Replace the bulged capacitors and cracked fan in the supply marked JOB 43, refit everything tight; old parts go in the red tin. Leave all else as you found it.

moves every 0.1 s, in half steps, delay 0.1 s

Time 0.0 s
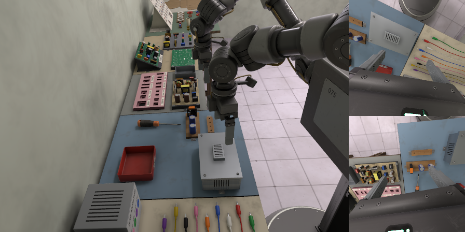C537 R515639502500600500513500401110e572553523 L521630401500600500513500401110e569542354

hold
Le493504495
Le481510488
Le474516483
Le472520484
Le470522485
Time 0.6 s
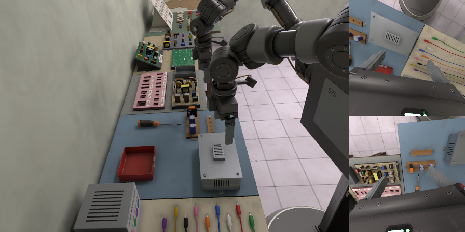C537 R515639502500600500513500401110e572553524 L521630401500600500513500401110e565545351

Le472522488
hold
hold
hold
hold
B500500506
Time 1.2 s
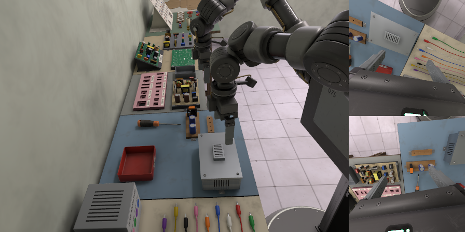C537 R515639502500600500513500401110e572553524 L521630401500600500513500401110e561548350

B500500518
B500500535
R499498494 L499500494 B500500550
B500500563
R499498494 B500500569
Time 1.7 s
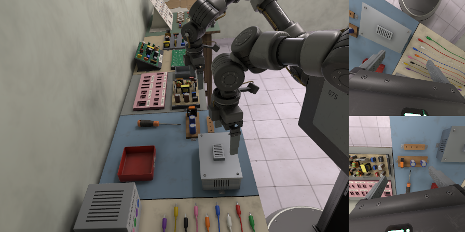C537 R501639484500600500527500404110e555553514 L521630385500600500527500404110e569548340

B500500571
B500500568
B500500563
B500500552
B500500538
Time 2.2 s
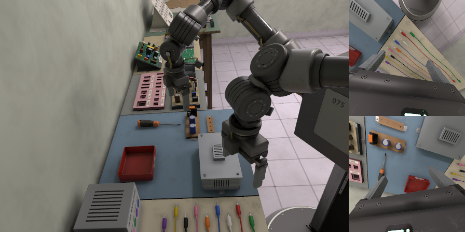C537 R485639449500600500549500413110e530553491 L528630358500600500549500413110e585548326

B500500521
R501500506
L501498506
L500500504
L500500500
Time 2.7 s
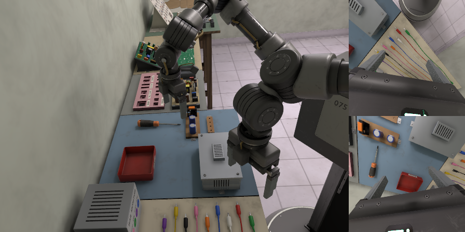C537 R483639444500600500552500415110e527553487 L530630355500600500552500415110e588548324

hold
hold
hold
R501500502
hold
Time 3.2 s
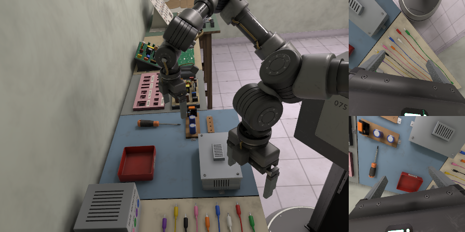C537 R483639444500600500552500415110e527553487 L530630355500600500552500415110e588548324

hold
hold
R495498507499504503500
R484496528495518507500
R470496556489534513500
R461502580482548517500
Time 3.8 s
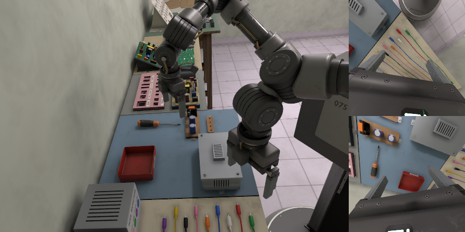C537 R481638448496600498545500411110e529556494 L530630355500600500552500415110e588548324

R458512591479554516500
R463524584480552514500
R471528565483544510500
R482526540488532507500
R490514519493518504500
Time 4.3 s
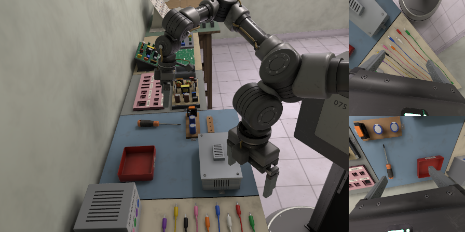C537 R472643468481597485504486401110e535574514 L529630355500600500552500415110e588548324

hold
R500500500
hold
hold
R495514512502500499460e502496499 L502498496499492498460
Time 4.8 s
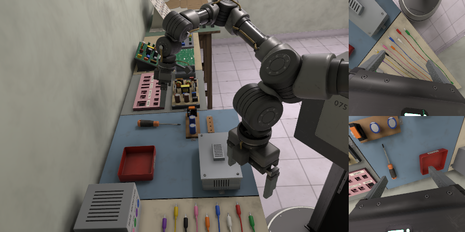C537 R471644469479597484500484401110e536575515 L530630355500600500552500415110e588548324

R490534527502500499460e502502503 L504496491498482497460
R483560547500500500460e499528514 L505492481496468493460
R477580560500500500460 L507488473494454490460
R476590562500500500472 L510486469492442486462
R480586553 L511484466491438484500
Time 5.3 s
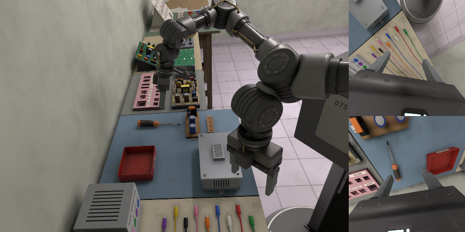C537 R467658480480597485500484401062e535584519 L531628350506600498573494432071e587548326

R486566536 L511484464493436483500
R491542521 L513482463494436485500e497502515
R496518509 L514482464496434484500e498502513
L513482467496436484500e499502510
R501498502 L512482468498436485500e496504500
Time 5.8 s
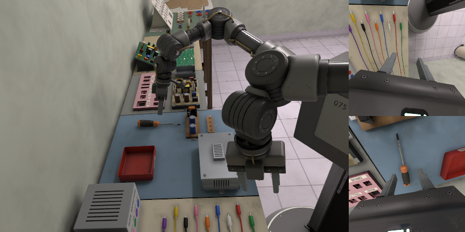C537 R464671487480597485500484401055e533591521 L534624341522598501596478485055e586549329

L510484469500436484500e498502489
L510484469503436485500e500502477
L510482469504438484500e503502466
L510482469507438484500e506502450
L508482470508436486500e509504435
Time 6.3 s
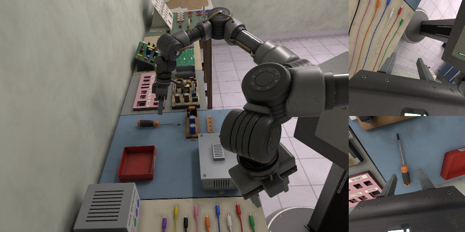C537 R464671487479597485500484401055e534590521 L537619334531593518585464538055e586550322

L506484471509436488500e514508420
L506484471511436487500e522510406
L506482471512436489500e533514389
L504480470514436492500e542522377
L501482469515436494500e549536373
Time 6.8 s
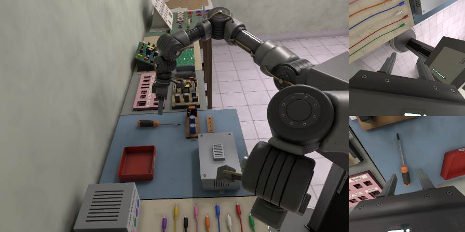C537 R464671487480597485500484401055e534590521 L538615326523587543546451574055e593553295

L499482470515436494500e555548374
L499480470516436496500
L498480469517436497500
L499480466518434499500
L496480465517434502500
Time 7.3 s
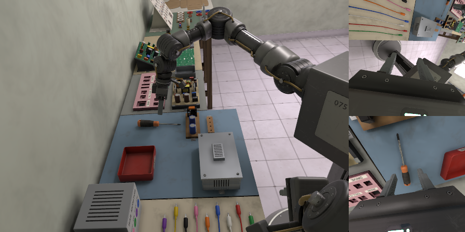C537 R464671487480597485500484401055e534590521 L538610318495579561498439579055e608569265

L497480467517438502500
L497482471516446500500
L497488479512460500500
L499492487507476500500
L500496496504488500500
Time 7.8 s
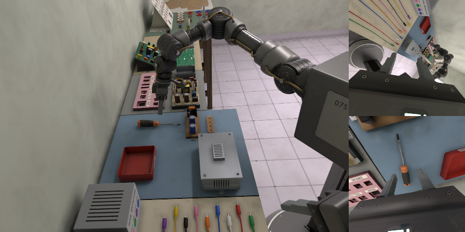C537 R464671487479597485500484401055e534590521 L537606311465571561465430562055e620580253

hold
hold
hold
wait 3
R496512500500504500500
R490528503500508500500
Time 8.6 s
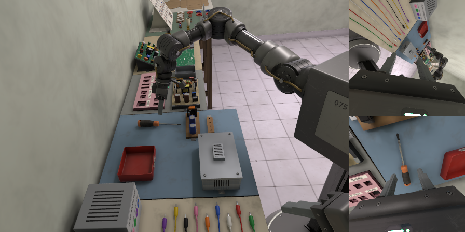C537 R464671487479597485499485401055e533591521 L537606310463570561463429560055e621580252

R482552505500512500500
R477566504501514502500
R479570500501510502500
R485560497
R491542496500502500500
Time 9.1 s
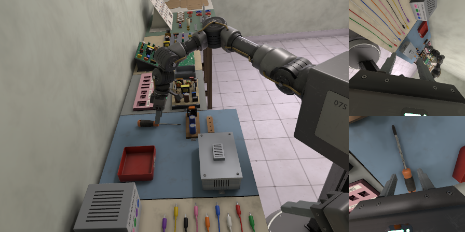C537 R459687487478597487490485402055e528601519 L537606310463570560463429560055e621580252

R494526497
R496512498
hold
L500500500
hold
R500500500500500500460
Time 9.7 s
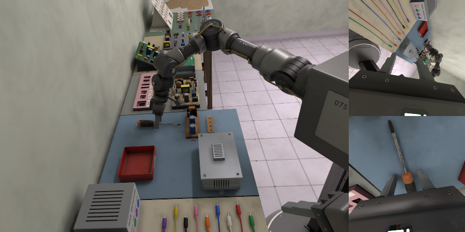C537 R458690487478597488489485402055e526601518 L537606310463570561463429560055e621580252

R500500500500500500460
R500500500498500501460
R500500500498500501461
hold
hold
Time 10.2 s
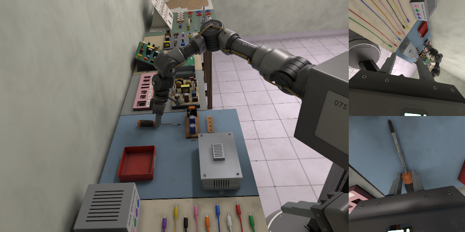C537 R458690487478597487490484402026e527602519 L537606310463570561463429560055e621580252

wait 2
R500486500
R500470500
R499444498
R501422497
R504412491500496500500
